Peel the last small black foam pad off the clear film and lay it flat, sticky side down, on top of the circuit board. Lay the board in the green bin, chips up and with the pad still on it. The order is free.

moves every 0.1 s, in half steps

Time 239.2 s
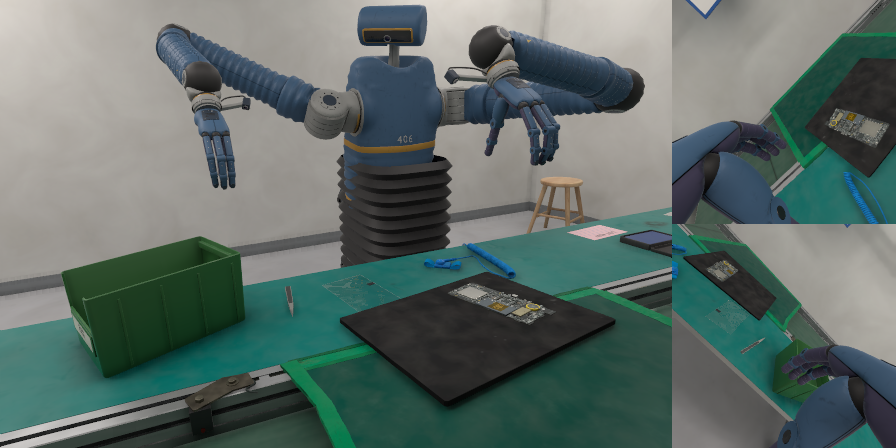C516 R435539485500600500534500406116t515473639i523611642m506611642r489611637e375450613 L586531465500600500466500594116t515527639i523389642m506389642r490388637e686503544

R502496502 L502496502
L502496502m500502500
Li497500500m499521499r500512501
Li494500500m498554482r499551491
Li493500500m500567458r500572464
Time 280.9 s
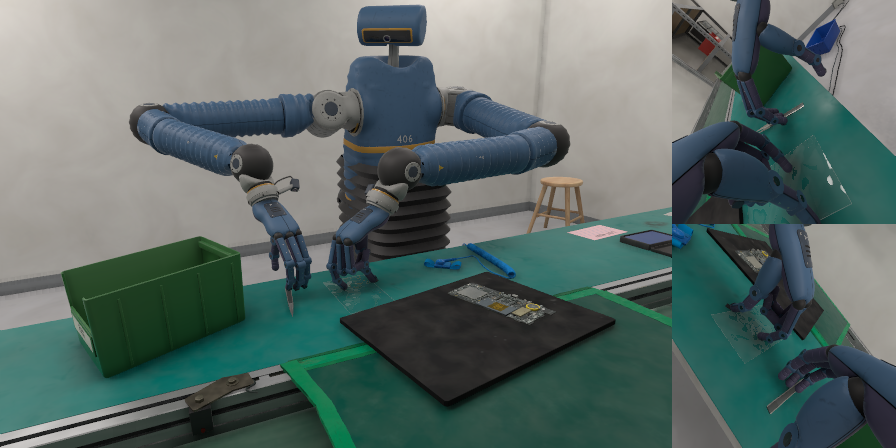C516 R470584450498600503556503417093t515487641i523595642m506595642r490596637e372509553 L505588445500600500587500550036t515498643i515429641m506466582r491468571e630533522

L507518503t500490501i500506499m501500498r500500498
L506518503t501475503i502520495m501500496r500500496
Lt502461502i503532490
Lt502460501i503527490m500500496r500499496
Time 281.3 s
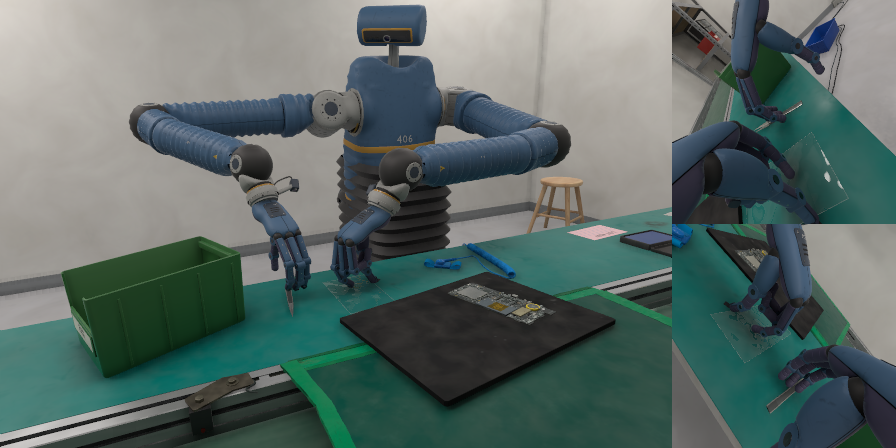C516 R470584450498600503556504417093t515487641i523595642m506595642r490596637e372509553 L506588446501600500586499550021t515492644i517448636m507465579r491468567e631533522

Lt499497500i498480506m500501501r500500503
Lt499500500m500501501
Lt499502500
R502496502 Li499487503m500501501
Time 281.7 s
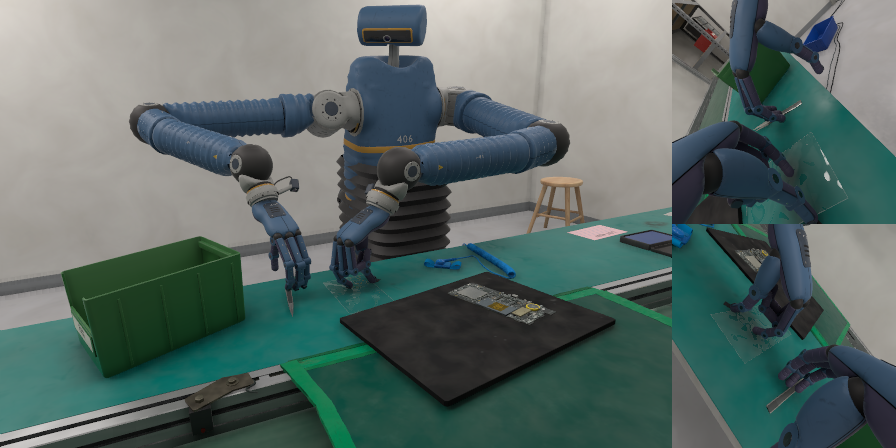C516 R470584450498600503556504417093t515487641i523595642m506595642r490596637e371509553 L506588446502600501587498550026t515492644i516438639m506465579r491468570e630532521

Lt500497500i499487503
L504512503i499485504
L506506503t500496501i499484504
L506500503t500496500i499485503
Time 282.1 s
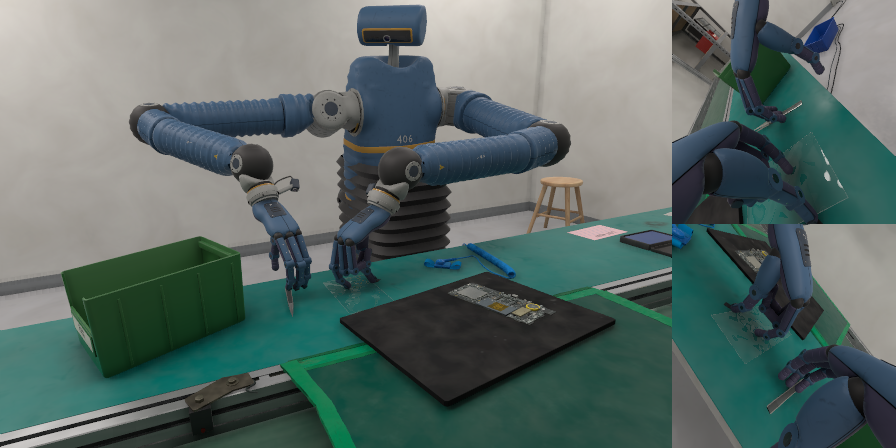C516 R470584450498600503556504417093t515487641i523595642m506595642r490596637e371509553 L506588446502600501587498550028t515492644i516433640m506465580r491468570e631532521

L504494503t499496500i499486503
R500496502 L502488502i499489502
L500480502t499499500i499494501
L503478505500496502500t499501500i500504500
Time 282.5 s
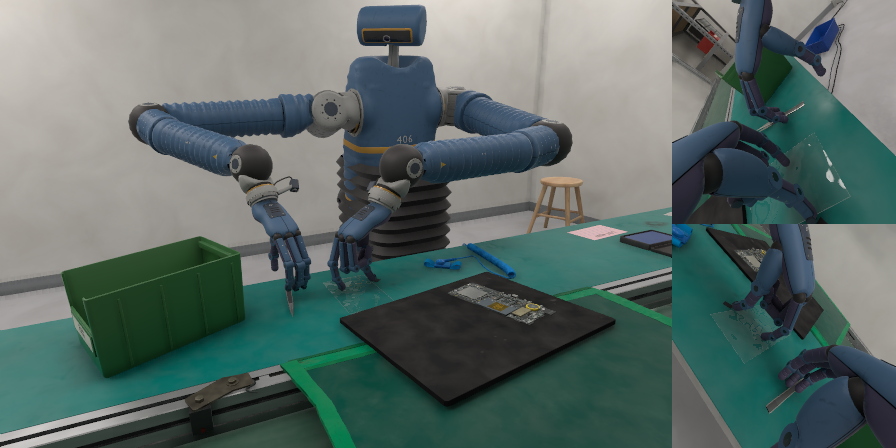C516 R470584450498600503556504417093t515487641i523595642m506595642r490596637e371508553 L507586445501600500587499550033t516489644i514417644m506464580r491468570e631531521

L510486510497490504500i500509499e508492500
L514494511497486504500i501509499
L515494509497484504500
L515496509497484504500
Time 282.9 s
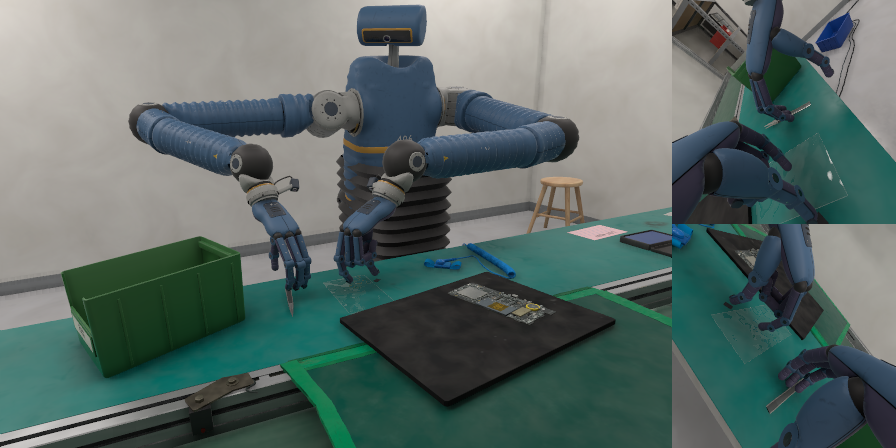C516 R470584450498600503556503417093t515487641i523595642m506595642r490596637e371508553 L508584447499600499582501557030t515490644i515426643m506465580r491468570e636530522

L515494509497484504500
L515494509497484504500
L515494509495484503500
L512494511495484503500
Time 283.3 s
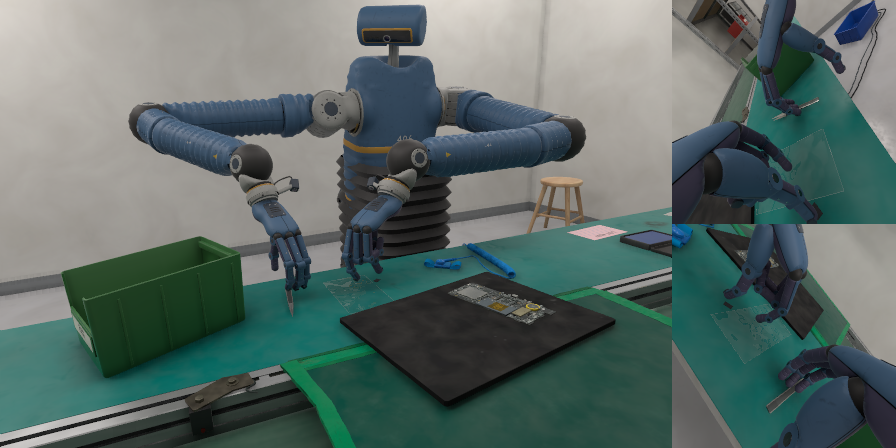C516 R470584450498600503556504417093t515487641i523595642m506595642r490596637e371508553 L512583448497600496574505567030t515490644i515427643m506465580r491468570e641530523

L512494511497484504500e509502504
L515496509497484504500e509502504
R502496502 L515496509497486504500e507506503
L511500508498492502500e504510503
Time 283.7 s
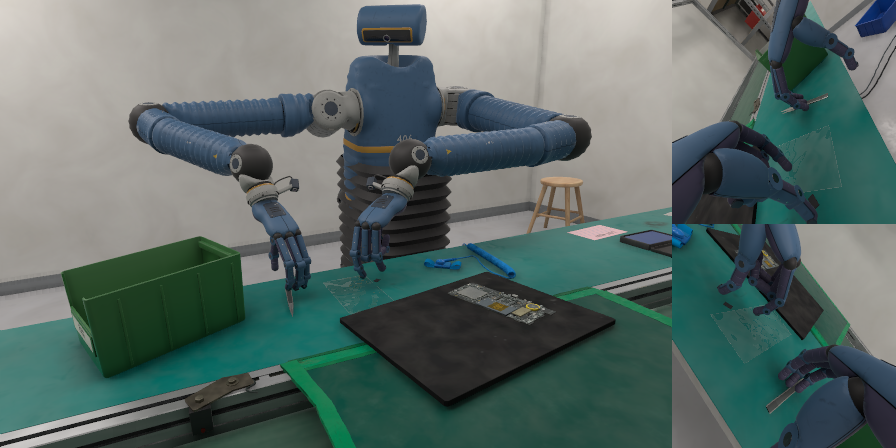C516 R470584450498600503556504417093t515487641i523595642m506595642r490596637e371508553 L514583449494600493565509575030t515490644i515427643m506465580r491468570e645530525

L505502505500496502500e496508499
Le492506498
L502498502500500500500
hold
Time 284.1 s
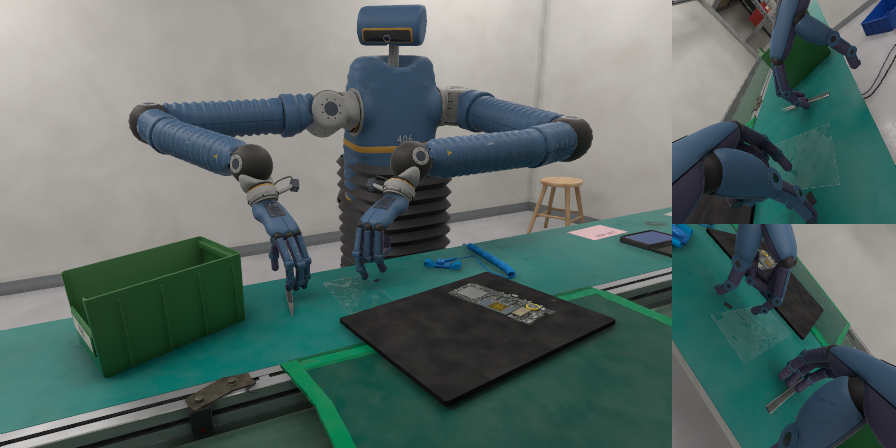C516 R470584450498600503556504417093t515487641i523595642m506595642r490596637e371508553 L515584450494600493564509576030t515490644i515427643m506465580r491468570e645530525

hold
hold
hold
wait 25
R509496504 Lt499500500
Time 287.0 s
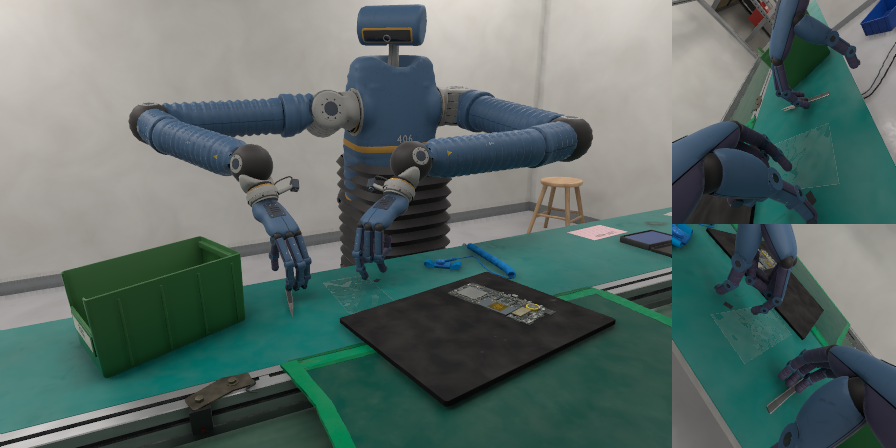C516 R470584450498600503556504417093t515487641i523595642m506595642r490596637e371508553 L515584450494600493564509576030t515490644i515427643m506465580r491468570e645530525

R518494503500502502500 Lt500499500i500503499
R527494505499502504500 L504498503t500495500i500507499
R533494507499502506500 L503498505t499491500i500509499
R537496507501502506500 L503496505t499489500i500510500
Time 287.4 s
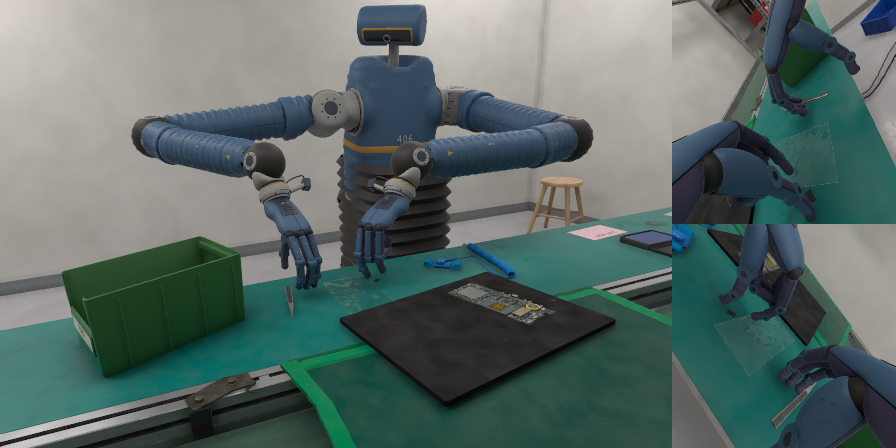C516 R476584451495600503555505416093t515487641i523595642m506595642r490596637e373517550 L515584450494600493564509576020t516485644i515435642m506464580r491468570e646530525

R537498507501502506500 Lt499488500i500510500
R526502505499502504500 Lt499492500i500506500
R513508505499502504500 Li500503499m500501499r500500499
R506504503 Lt499499500i500501500m500501501r500500501
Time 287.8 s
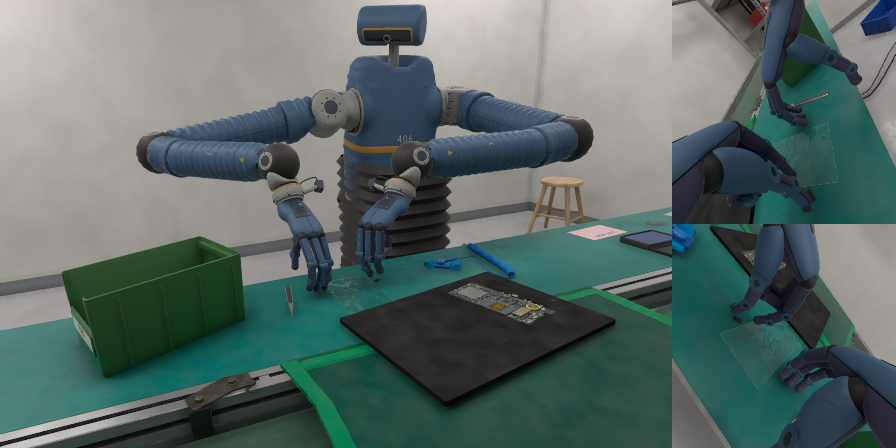C516 R481586452492600503553507416093t515487641i523595642m506595642r490596637e376528547 L515584450494600493564509576009t516477645i515442641m506464579r491468570e646530525

Lt499496500i500503501
Lt499495500r500500501
R502496502 Li500503500
Lt499499500i500503499r500500499
Lt499497500i500505498m501501498r500500497
